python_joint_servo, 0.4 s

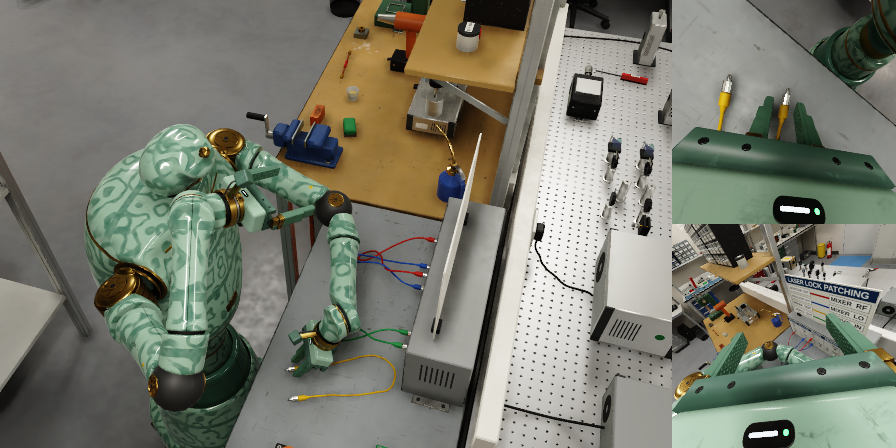R joints 115 39 -42 118 -113 86 20, 367 -47 565, 54 79 -29, 81 -58 -8, 110. L joints 85 -2 -99 70 -91 88 -114, 374 -111 22, -47 -25 -85, -46 89 -1, 30. Torso joints 348. Base. Camera 752 -866 1475, -22 63 -75, 95 32 -1
right.servo_j([2.015, 0.674, -0.739, 2.067, -1.977, 1.494, 0.340])
right.gripper.move(0.110)
left.servo_j([1.481, -0.034, -1.724, 1.218, -1.588, 1.538, -1.981])
left.gripper.move(0.030)
torso.move(0.348)
base.move(0.000, 0.000, 0.000)

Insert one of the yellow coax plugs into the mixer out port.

right.servo_j([2.014, 0.675, -0.739, 2.066, -1.976, 1.493, 0.339])
left.servo_j([1.463, -0.039, -1.733, 1.202, -1.593, 1.526, -1.989])
